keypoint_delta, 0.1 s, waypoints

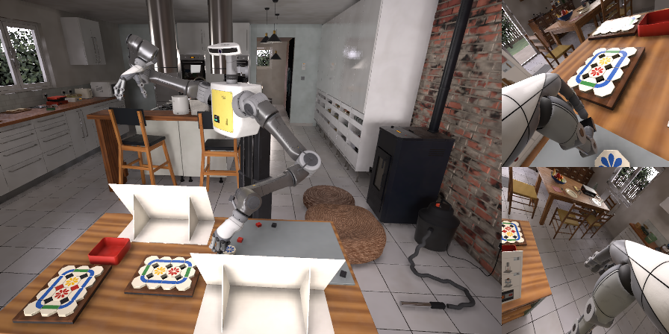R -572 164 1334, 0 100 0, -80 0 -60, 104, tips 9 -10 133, 25 112 135, 7 113 135, -11 113 131. L -118 695 865, -18 98 11, 64 3 77, 6, tips 17 -35 122, 19 -66 124, 7 -48 69, -11 -46 60. Base. Camera 1609, 0 37 93, 100 -1 0

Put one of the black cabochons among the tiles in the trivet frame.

R499500500501500500501500500 L476500480497499497503499504t501490496i502510495m500501500r500501500 B500500500
